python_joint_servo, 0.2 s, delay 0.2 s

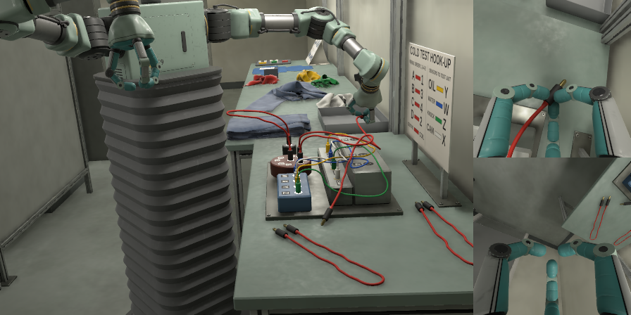R joints 111 56 -91 115 132 -116 48, 478 -287 407, 25 -5 -97, 63 77 13, 22, tips 0 -19 133, 16 9 132, -16 9 133. L joints 86 72 -117 82 114 -113 -35, 309 633 144, -47 36 -80, 3 92 40, 11, tips 0 12 129, 13 -5 131, -14 -5 132. Torso joints 495. Base. Camera 1429 -747 561, -77 56 -29, 60 79 -8
right.servo_j([1.934, 0.974, -1.585, 2.011, 2.307, -2.025, 0.837])
right.gripper.move(0.022)
right.move_thumb(0.000, -0.019, 0.133)
right.move_index(0.016, 0.009, 0.132)
right.move_middle(-0.016, 0.009, 0.133)
left.servo_j([1.501, 1.260, -2.045, 1.436, 1.986, -1.965, -0.608])
left.gripper.move(0.011)
left.move_thumb(0.000, 0.012, 0.129)
left.move_index(0.013, -0.005, 0.131)
left.move_middle(-0.014, -0.005, 0.132)
torso.move(0.495)
base.move(0.000, 0.000, 0.000)

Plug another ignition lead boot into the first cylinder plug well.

right.servo_j([1.931, 0.975, -1.585, 2.014, 2.303, -2.022, 0.838])
right.move_thumb(0.000, -0.018, 0.133)
right.move_index(0.015, 0.009, 0.132)
left.servo_j([1.539, 1.164, -2.036, 1.399, 2.198, -2.139, -0.970])
left.gripper.move(0.000)
left.move_thumb(0.000, 0.011, 0.130)
left.move_index(0.000, -0.002, 0.123)
left.move_middle(0.001, -0.002, 0.122)
torso.move(0.497)
